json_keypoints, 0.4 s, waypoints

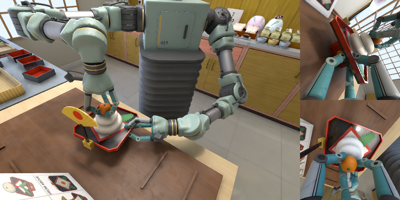R 424 -299 154, 3 -2 -100, -76 65 -3, 34, tips 0 -18 142, -1 25 139, -32 -7 141. L 449 -213 75, -11 -99 -12, -1 -12 99, 1, tips 0 11 145, 4 -5 146, -6 -5 145. Base. Camera 816 -183 515, -77 10 -63, 8 100 5
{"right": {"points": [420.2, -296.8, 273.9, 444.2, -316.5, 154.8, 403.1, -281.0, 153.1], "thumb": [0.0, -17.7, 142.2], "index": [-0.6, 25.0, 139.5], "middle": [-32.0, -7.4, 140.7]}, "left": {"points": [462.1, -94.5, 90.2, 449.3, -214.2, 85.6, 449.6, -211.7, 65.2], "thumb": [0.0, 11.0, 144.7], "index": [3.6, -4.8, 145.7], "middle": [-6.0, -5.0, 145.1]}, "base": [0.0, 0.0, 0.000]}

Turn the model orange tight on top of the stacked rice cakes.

{"right": {"points": [425.1, -294.9, 271.9, 445.2, -290.1, 152.1, 406.8, -299.8, 151.8], "thumb": [0.0, 8.0, 127.6], "index": [-16.1, -8.6, 117.5], "middle": [15.5, -8.6, 117.4]}, "left": {"points": [463.5, -94.6, 90.2, 450.9, -216.5, 103.4, 452.0, -209.7, 47.4], "thumb": [0.0, -14.7, 127.0], "index": [-28.8, 16.8, 110.9], "middle": [26.4, 14.8, 113.3]}, "base": [-0.3, 0.6, 0.000]}
